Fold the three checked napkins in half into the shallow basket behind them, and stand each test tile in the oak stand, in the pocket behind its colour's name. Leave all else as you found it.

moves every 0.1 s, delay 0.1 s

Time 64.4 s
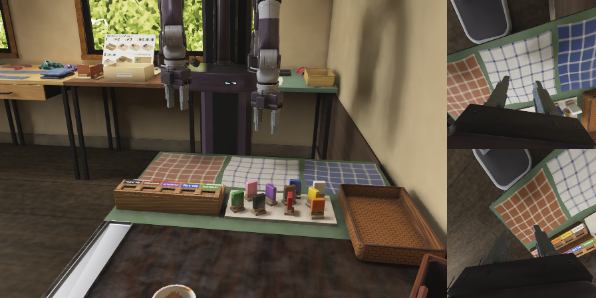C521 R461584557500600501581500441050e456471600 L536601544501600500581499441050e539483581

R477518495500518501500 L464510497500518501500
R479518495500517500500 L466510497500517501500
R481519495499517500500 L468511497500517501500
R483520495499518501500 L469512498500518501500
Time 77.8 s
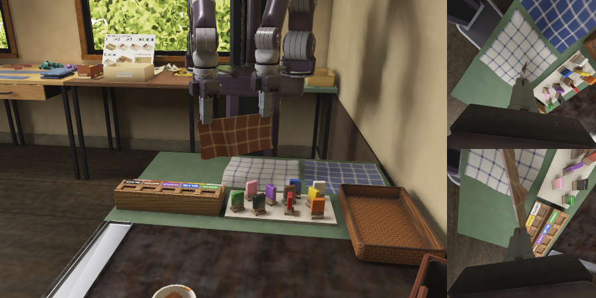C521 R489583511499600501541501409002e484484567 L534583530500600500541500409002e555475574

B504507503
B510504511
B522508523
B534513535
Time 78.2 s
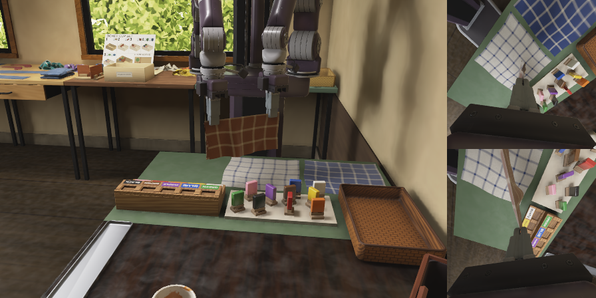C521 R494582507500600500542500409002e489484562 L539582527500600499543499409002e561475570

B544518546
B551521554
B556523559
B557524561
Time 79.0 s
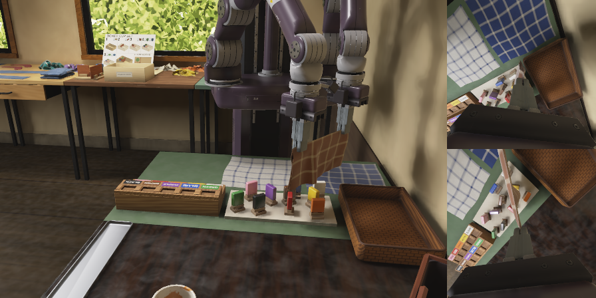C521 R551583454499600501569501428002e525484508 L587583487500600500569500428002e590475538

B528511529
B516506517
hold
hold
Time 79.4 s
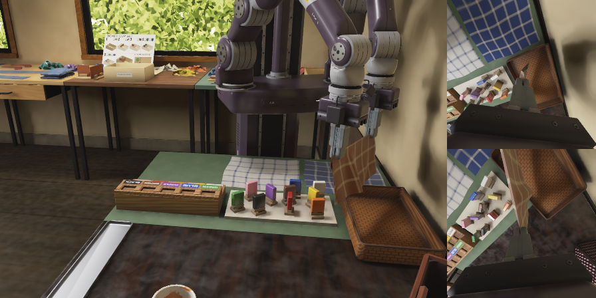C521 R566583445499600500574501433002e539483495 L600583481500600500575500434002e601475531

hold
hold
hold
hold
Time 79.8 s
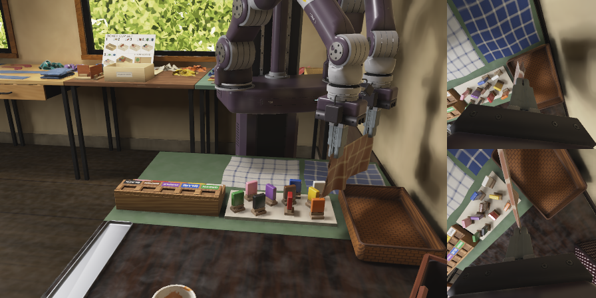C521 R565582445499600500574501433002e539484495 L599583481500600500575500433002e601475530

hold
hold
R499499501500500500500 L499499501500500500500
hold
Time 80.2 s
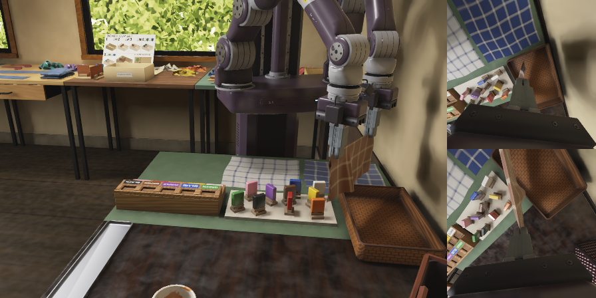C521 R565582445499600500574501433002e539484495 L599583481500600500575500433002e601475530

hold
hold
hold
hold
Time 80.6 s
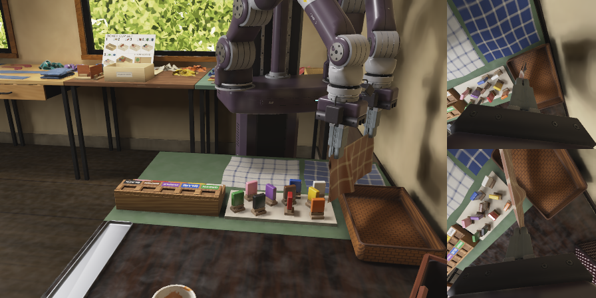C521 R565583445499600501574501433002e539484494 L599583481500600500575500433002e601475530

hold
hold
hold
hold
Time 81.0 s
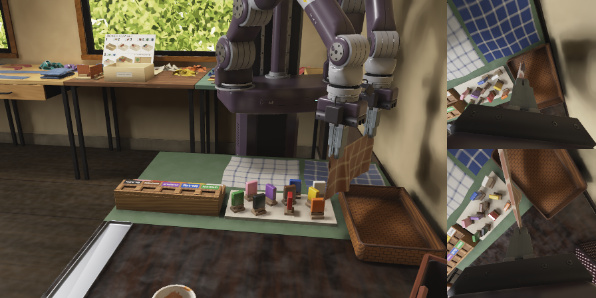C521 R565583445499600501574501433002e539484494 L599583481500600500575500433002e601475530

hold
hold
hold
hold
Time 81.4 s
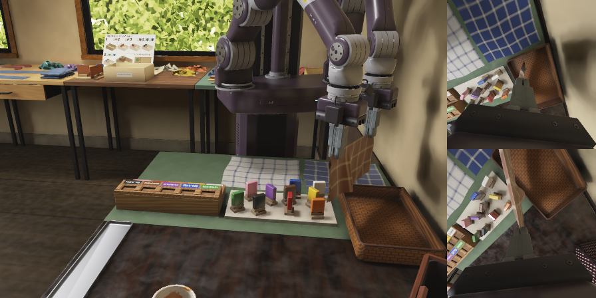C521 R565583445499600500574501433002e539484494 L599583481500600500575500433002e601475530

hold
hold
hold
hold
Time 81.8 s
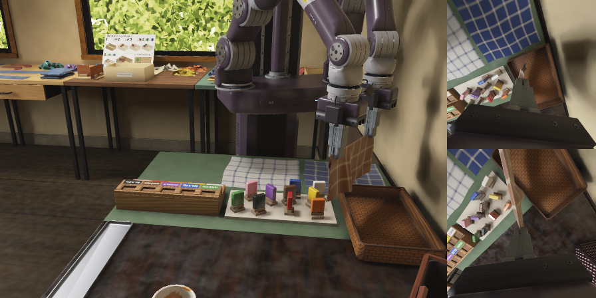C521 R565583445499600500574501433002e539484494 L599583481500600500575500433002e601475530

hold
hold
hold
hold
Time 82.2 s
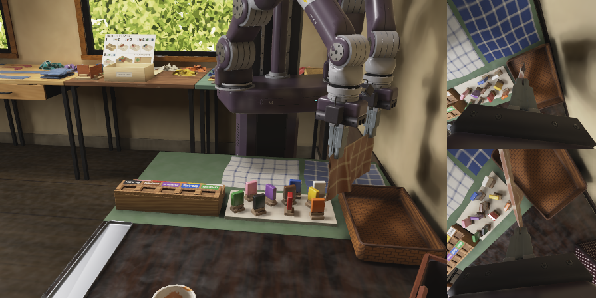C521 R565583445499600500574501433002e539484494 L599583481500600500575500433002e601475530

hold
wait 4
R500499501 L501499501
R501499500 L502499501
R503499499 L503499500
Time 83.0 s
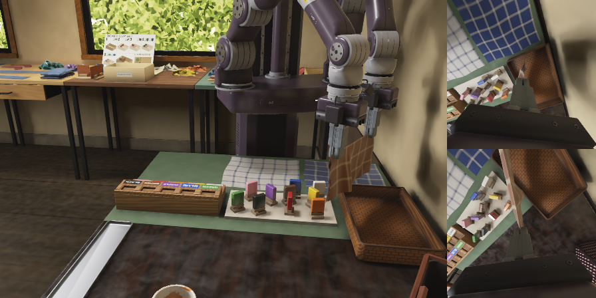C521 R565583445499600500574501433002e539484494 L599583481500600500575500433002e601475530

R506499497 L506499498
R510499495499499499500 L509499497500499499500
R514499493499497498500 L511499497499497498500
R517499492498495498500 L512499497499495497500
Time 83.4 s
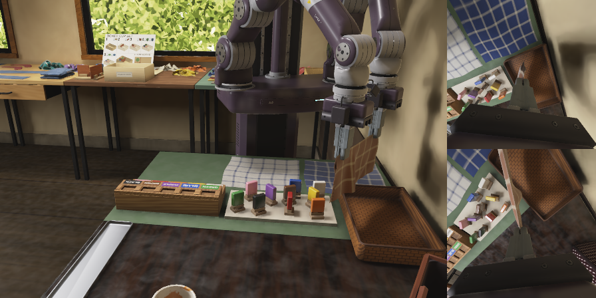C521 R569582443500600500575500434002e540485494 L602583480500600499575499434002e602475529

R520499490497494497500 L512499497498494496500
R524498488496492496500 L513499497498492495500
R526498488496489494500 L512499498497490494500
R528499487495488493500 L511499499497488493500
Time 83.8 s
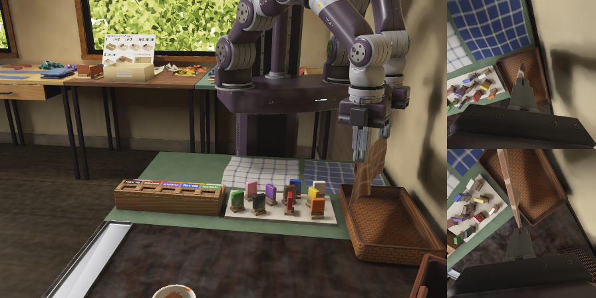C521 R578582438505600497581494442002e544489492 L608583478506600497582493443002e603475529

R530499487495487493500 L510498500497487492500
R530500488494485492500 L509499500497486492500
R530500489494485492500 L508500500496486492500
R529501490494486492500 L507501500496486492500
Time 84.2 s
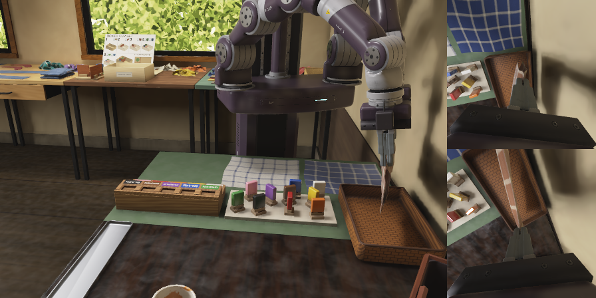C521 R591582433516598492590482461002e547494490 L612583477518598495590482460002e602476529

R528502491494486492500 L506501500497487492500
R526502492495487493500 L505502500497488493500
R524503494496489494500 L505504499497489494500
R522505495496491494500 L506505499498491494500
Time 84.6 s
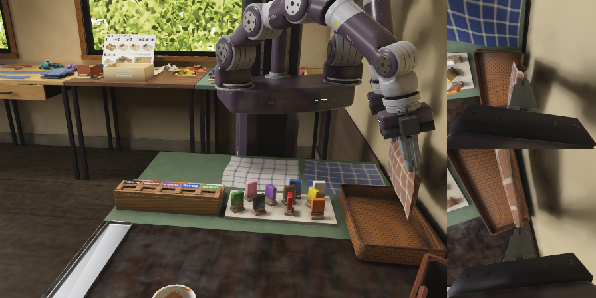C521 R603584429528596490594471480002e551500488 L615584477529595494593470479002e600478529

R519507496497493496500 L507507499498493496500
R515508497497495497500 L507508499499496497500
R512509498 L507509500
R508510499499499499500 L507510500500499500500
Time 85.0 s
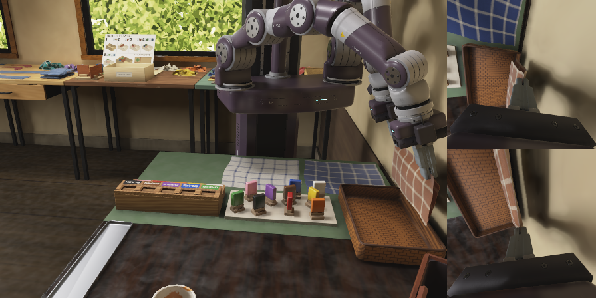C521 R611587427534594489593465490002e554506486 L618587476535594496593465488002e600481526

R506511499 L506511500
R505512499 L505512500
R503512500 L504512500
R502511500 L502512501
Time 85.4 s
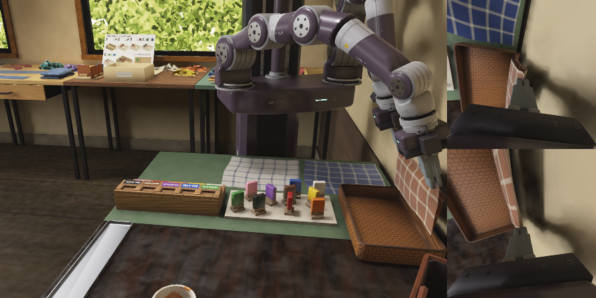C521 R614592427534593489593465491002e556512485 L620592475535594496593465489002e601484523

R501511500 L500511501
R500511501 L500510501
R499508500 L500509501
R499507500 L499507501
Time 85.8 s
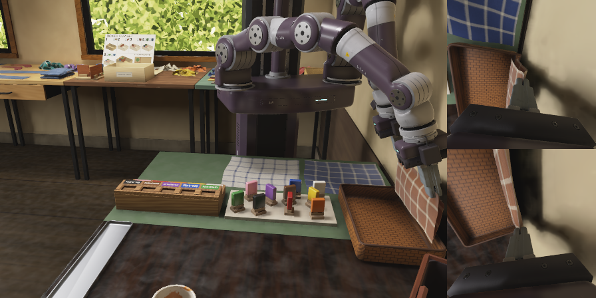C521 R615598427534593489593465491002e557516484 L621598475535594496593465489002e601487520

R499505501 L499505501
R499502501 L499503501
hold
hold
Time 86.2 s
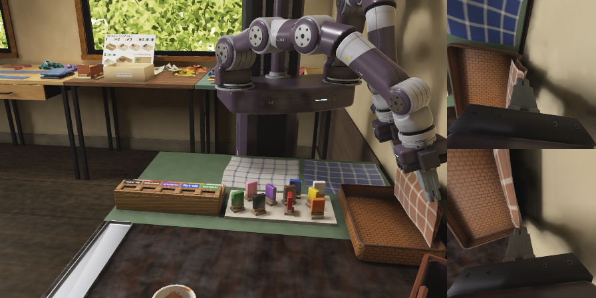C521 R615600427534593489593465491002e557518484 L621600475535594496593465488002e601489519

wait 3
L499499501
hold
hold
R499501501 L498501502
R498503501 L498502502
R497505501 L498505501
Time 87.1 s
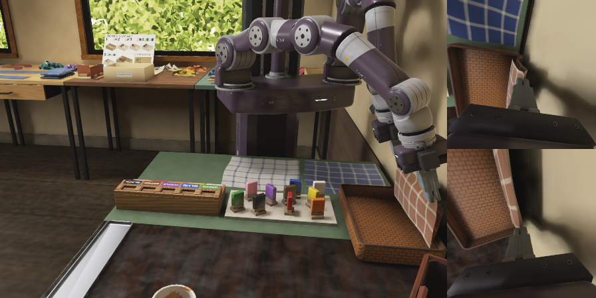C521 R614601427534593489593465491002e557518484 L621601475535594496593465488002e601489519

R496507501 L497508501
R495510501 L495510501
R494511501 L493511502
R492511501 L492511502499500499500
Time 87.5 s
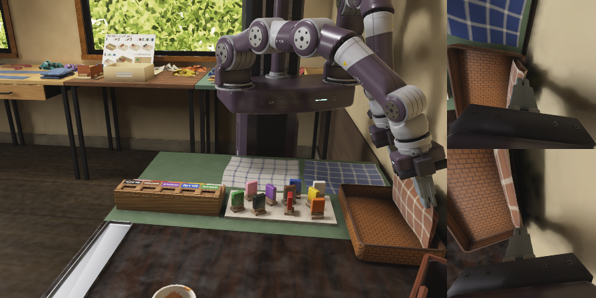C521 R613604427534593489593465491002e557519484 L620604475535594496593465488002e601492517

R490511502 L490511502
R489511502 L489512503500500500500
R489511502 L489511502
R488511502 L489511502
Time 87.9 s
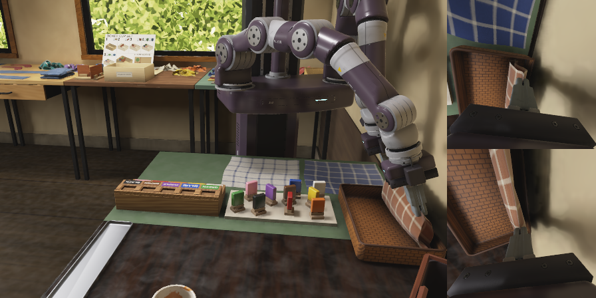C521 R609610427534593489593465491002e555520483 L615610476535593496593464489002e598496516

R488510502 L489511503
R488510502 L488510503
R488510502 L488510502
R488510502 L488510502
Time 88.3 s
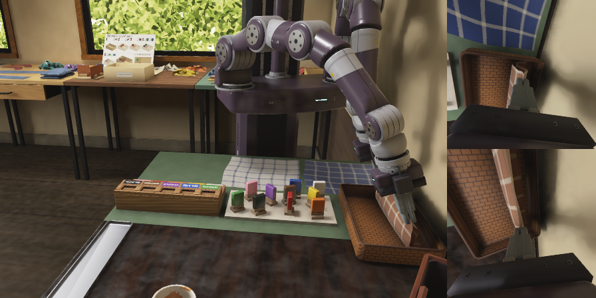C521 R605614428534593489593465491002e553521482 L611614477535593496593464489002e595500514

R488510502 L488510503
R488510502 L488510503
R487510502 L488510502
R488510502 L488510502
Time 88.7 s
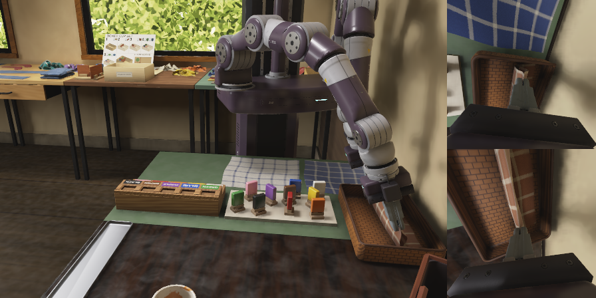C521 R599620429534593489593465491002e551522481 L605620477535593496593464489002e591504513

R488510502 L488510502
R488509502 L488510503
R488509502 L488509503
R489508502 L490508502
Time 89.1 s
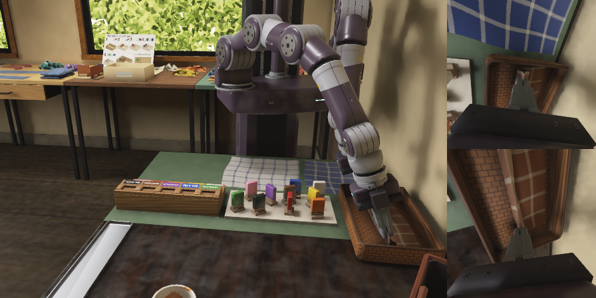C521 R594624429534593489593465491002e549523480 L600625478535593496593464489002e588508512

R490507502 L491508502
R492506502 L492506502
R494505501 L493505502
R495503501 L495503502
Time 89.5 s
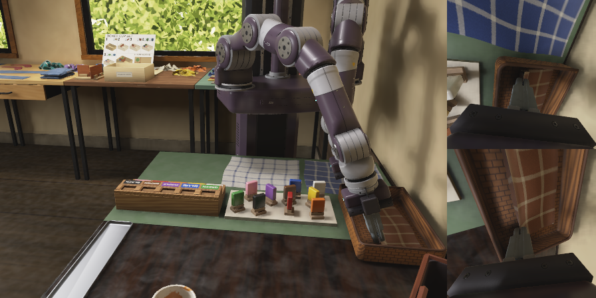C521 R590628430534593489593465491002e547524479 L597628478535593496593464489002e585511511

R497502501 L497502501
hold
hold
hold
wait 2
